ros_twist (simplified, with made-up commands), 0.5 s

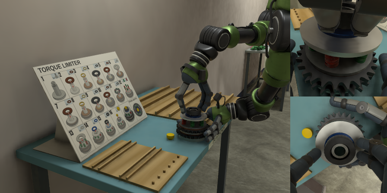R 318 238 103, 0 0 -100, -58 -81 0, 55, tips 0 -36 145, 12 36 147, -12 36 146. L 314 232 29, 53 81 -26, 84 -55 0, 126, tips 0 75 146, 12 -74 147, -12 -74 147. Base. Camera 45 1079 392, 46 -85 -28, -88 -47 0

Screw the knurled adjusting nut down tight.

right_twist: {linear: {x: -0.001, y: -0.002, z: -0.005}, angular: {x: -0.01, y: 0.02, z: -0.97}}
right_gripper: {position: 0.030}
right_thumb: {thumb_x: 0.000, thumb_y: 0.016, thumb_z: 0.000}
right_index: {index_x: 0.000, index_y: -0.012, index_z: 0.000}
right_middle: {middle_x: 0.000, middle_y: -0.001, middle_z: 0.000}
left_twist: {linear: {x: 0.000, y: 0.000, z: 0.000}, angular: {x: 0.00, y: 0.00, z: 0.00}}
left_gripper: {position: 0.095}
left_thumb: {thumb_x: 0.000, thumb_y: -0.033, thumb_z: 0.000}
left_index: {index_x: 0.000, index_y: 0.026, index_z: -0.001}
left_middle: {middle_x: 0.000, middle_y: 0.031, middle_z: -0.001}
cmd_vel: {linear: {x: 0.000, y: 0.000}, angular: {z: 0.000}}
